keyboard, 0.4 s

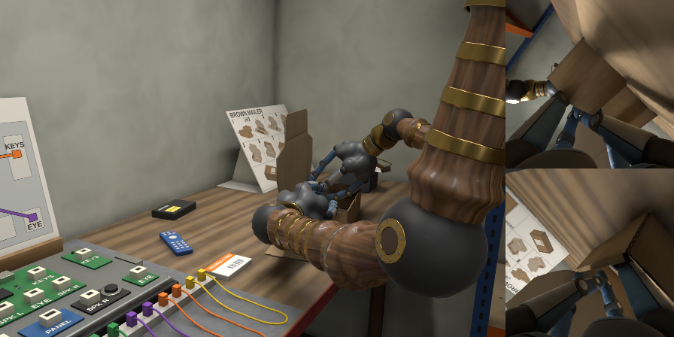R 218 330 1242, -56 70 44, -50 13 -85, 0, tips 0 27 160, 33 4 187, -1 36 190, -37 4 191. L 170 330 1049, 46 14 88, -7 99 -12, 0, tips 0 -28 161, 31 -5 189, -1 -36 190, -30 -3 188. Base. Camera 401, 0 22 98, 100 -1 0

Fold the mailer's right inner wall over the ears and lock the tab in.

R> a1 f2 s1 thumb 0 2 -1 index -5 1 1 ring 4 -1 -1 L> ring -2 0 0
